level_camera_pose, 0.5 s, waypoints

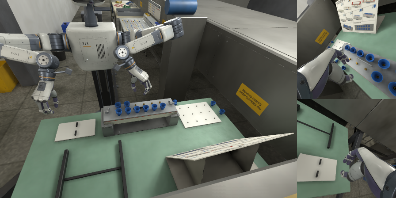R -438 524 510, 1 100 1, -15 1 -99, 26, tips 15 27 125, 24 67 125, 6 68 125, -10 40 66, -21 39 60. L -21 495 640, 0 100 0, -96 0 26, 43, tips 15 -18 124, 24 -75 126, 6 -76 126, -10 -41 66, -22 -39 59. Base. Camera 690, 3 65 76, 100 -5 0
R391631377501600501485501401026t500500500i500500500m500500500r500500500l500500500 L495624410500600500404500526043t500500500i500500500m500500500r500500500l500500500 B500500500

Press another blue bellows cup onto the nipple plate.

R390631378500600500485500401026t500499500m500499501r500501500 L520634427500600500400500499043t500501501l501500501 B501500500
